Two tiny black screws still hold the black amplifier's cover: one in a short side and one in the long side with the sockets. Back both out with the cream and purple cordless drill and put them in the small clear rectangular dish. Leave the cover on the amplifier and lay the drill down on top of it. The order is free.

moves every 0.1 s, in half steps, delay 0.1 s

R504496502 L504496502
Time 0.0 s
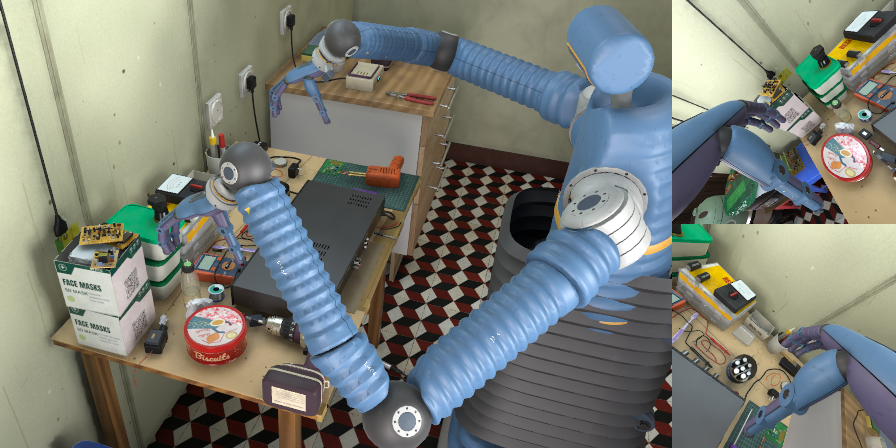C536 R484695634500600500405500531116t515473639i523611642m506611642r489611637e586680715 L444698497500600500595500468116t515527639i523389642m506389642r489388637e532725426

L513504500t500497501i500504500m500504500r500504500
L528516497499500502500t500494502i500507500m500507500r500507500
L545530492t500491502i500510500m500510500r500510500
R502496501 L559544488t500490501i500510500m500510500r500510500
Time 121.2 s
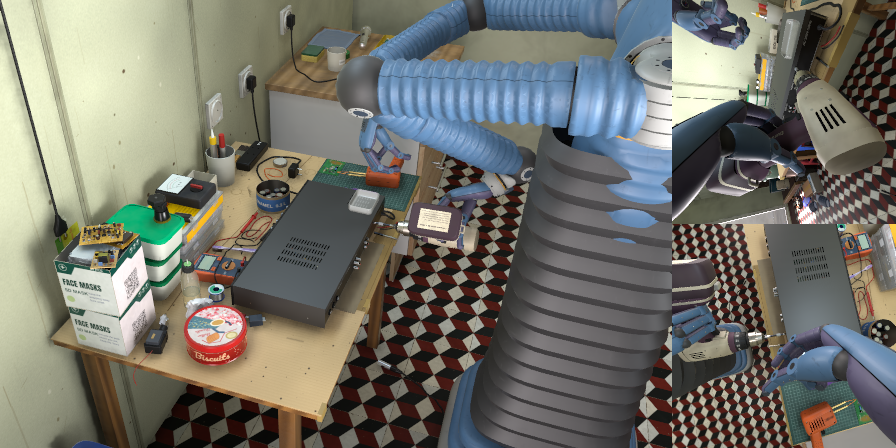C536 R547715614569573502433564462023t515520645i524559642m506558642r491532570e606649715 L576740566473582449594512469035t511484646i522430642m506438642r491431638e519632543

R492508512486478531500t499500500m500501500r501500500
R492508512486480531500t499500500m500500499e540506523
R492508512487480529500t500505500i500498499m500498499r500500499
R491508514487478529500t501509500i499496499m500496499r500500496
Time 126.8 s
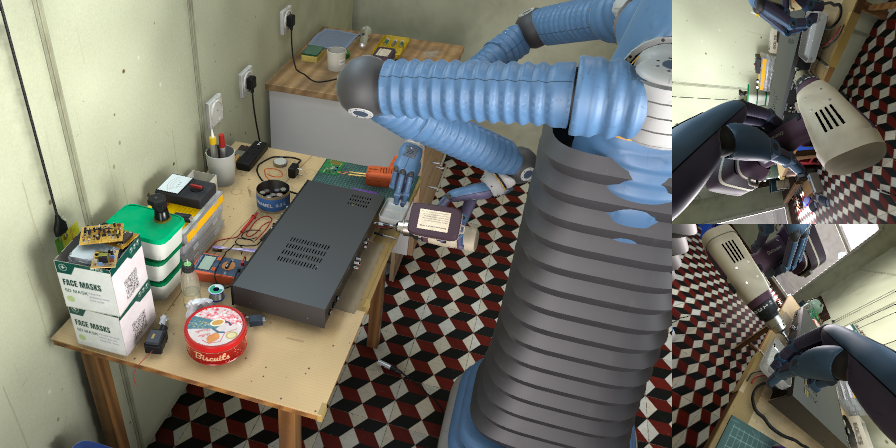C536 R551752623481597486467480408001t515532644i524547642m507548642r491536558e654667730 L576740566473582449594512469035t510484646i523430642m506438642r491431637e519633543

R487518470497500501500
R483510461495500502500
R481504460492500503500
R482500463489500504500
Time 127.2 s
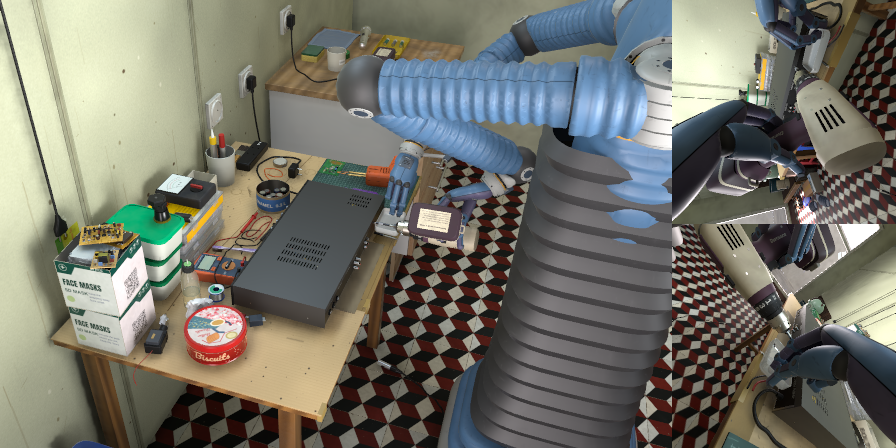C536 R548756617480597484467478408001t515532644i524547642m507548642r491536558e649671727 L576740566473582449594512469035t510484646i523430642m506438642r491431637e519633543

R485498466489500506500
R486496474490500507500
R487496481491500505500
Ri499497499m499497499 Lt504471499m500508496r498505499
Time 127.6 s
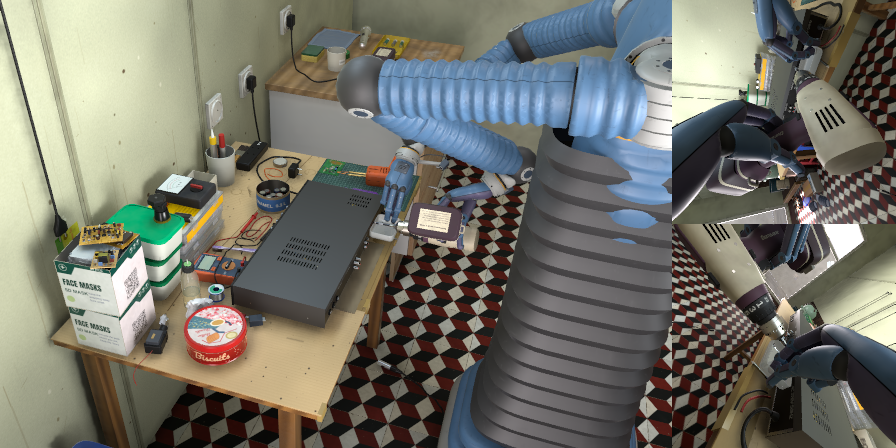C536 R544756611477595477468471410001t515532644i523547642m507548642r491536558e647676724 L576740566473582449594512469035t510484646i523430642m506438642r491431637e519633543

R498496495
hold
hold
L502490501
L503490499
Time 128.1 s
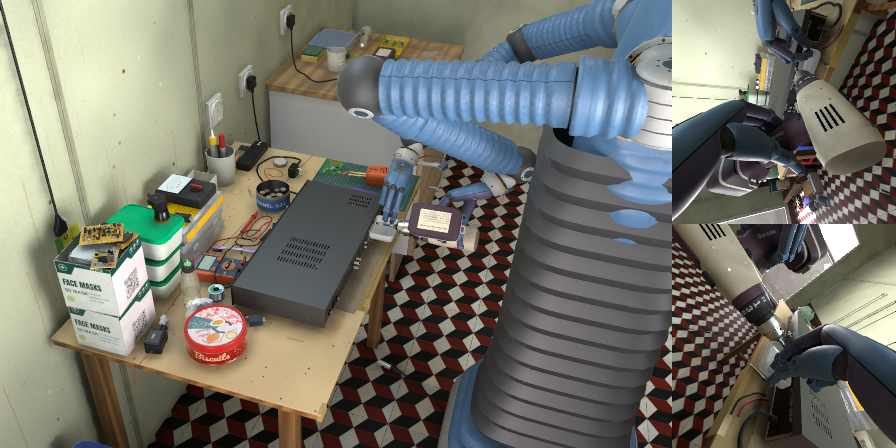C536 R544756610477594476468469411001t515532644i523547642m506548643r491536558e646677723 L576740566473581449594511469034t510484646i523430642m506438642r491431638e519633543

L504490500
L505490498
L505490498e504500506
L508490497e505500509
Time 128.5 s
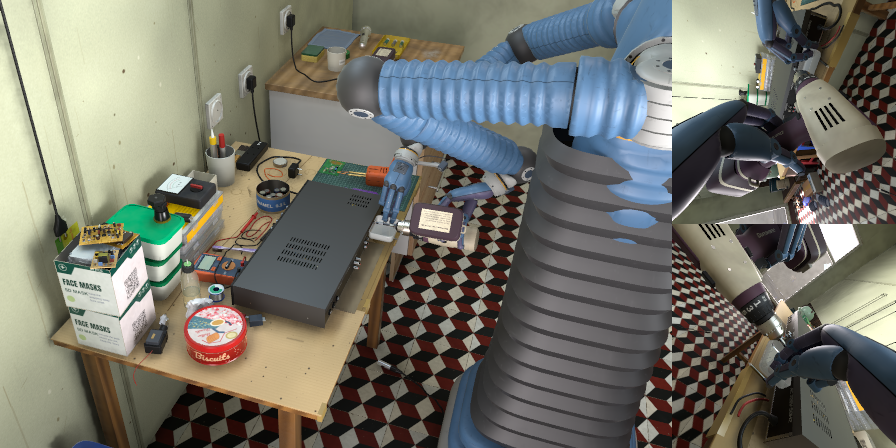C536 R544756610477594476468469411001t515532644i523547642m506548643r491536558e646677723 L576740566473581449594512469034t511483646i523430642m506438642r491431638e519633543

L510490498e504498511
L512490497t500473498i499518494m500509496r499506498e505498513
L513490495e506496516
L513488495e508496517
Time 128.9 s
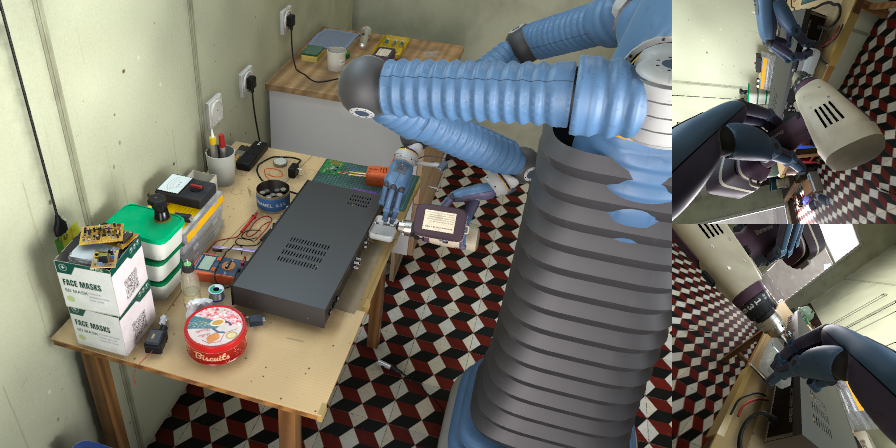C536 R544756610477594476468469411001t515532644i523548642m506548643r491536558e646677723 L578740566473581449595512470034t512483646i523429642m506438642r490432638e520633544

L515488496e506496516
L515488496e506496516
L511490496503500503500e507498514
Lt499472498r499505499e505498509
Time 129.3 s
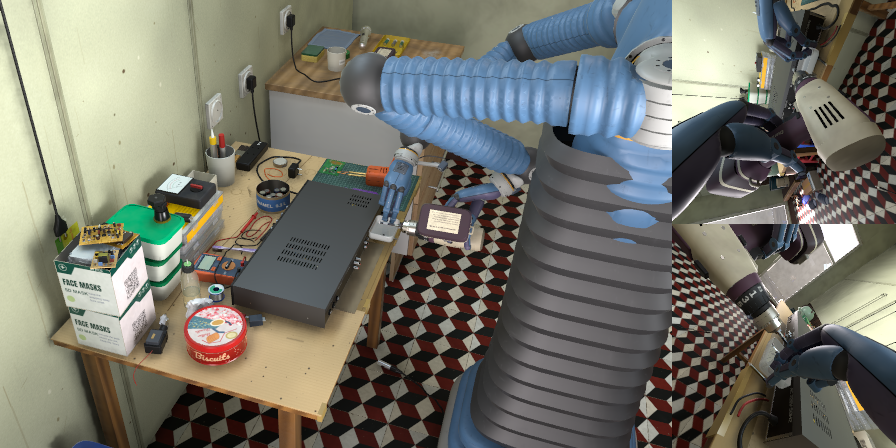C536 R544756610477594476468469411001t515532644i523548642m506548643r491536558e646677723 L580739565473582449595512470034t512483646i523430642m506438642r491432637e521633547

hold
hold
Rt499507499i500498499m500496498
R504494502
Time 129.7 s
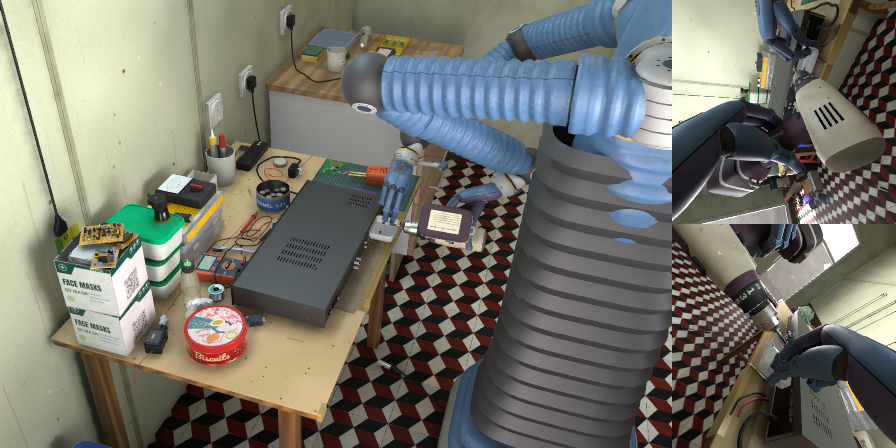C536 R544756610477594476468469411001t515532644i523548642m506548643r491536558e646677723 L581739565473581449594512470035t511484646i523430642m506438642r491431638e522633548

R511494510
R516494518
R520494524
R521492530 L503486499
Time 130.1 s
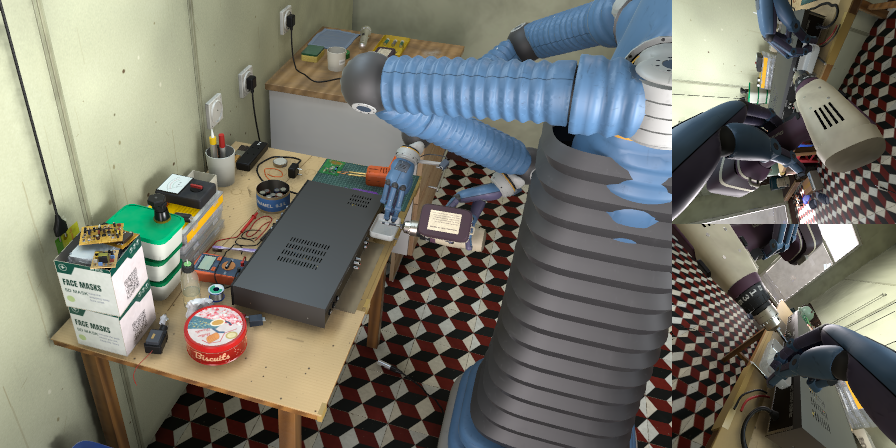C536 R545756612477594476468469411001t514532644i524548642m506548643r491536558e649676724 L581739565473581449595512470035t511484646i523430642m506438642r491431638e521633548

R523490537 L502480496
R521478536e528474520 L500472496505500503500
R516458523 L498466495
R510440511 L496460494506500501500e492466490
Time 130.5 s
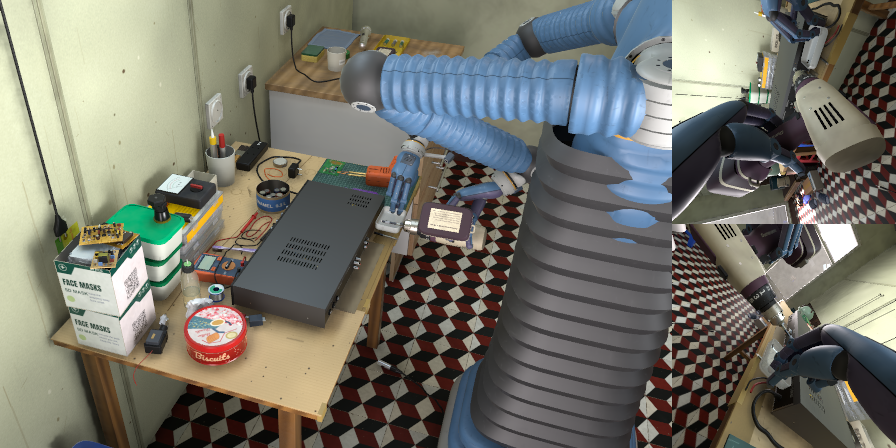C536 R550754620477594476468469411001t514532644i524548642m506548643r491536558e655672728 L581737564473582449595512470035t511484646i523430642m506438642r491431638e521631547

R506430505 L497456492506500501500e492462490
R486432507 L497452492508500502500e490464484
R457448513501498498500e493494506 L495448491e490462480
R430462518e459500490 L486446491508498502500e486454469
